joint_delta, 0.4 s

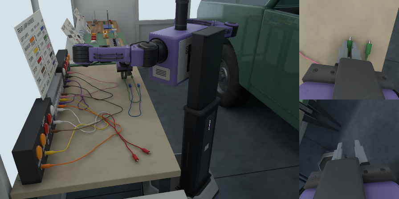R joints 94 110 93 136 -72 -87 53, 399 -410 119, 42 0 -91, -1 -100 0, 30. L joints 94 47 71 133 -106 -68 77, 422 56 18, 40 -30 -87, -62 -79 -1, 12. Torso joints 711. Base. Camera -648 1110 626, 56 -69 -46, -78 -63 0

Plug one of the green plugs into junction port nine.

L544527507506576472505488 B500500500
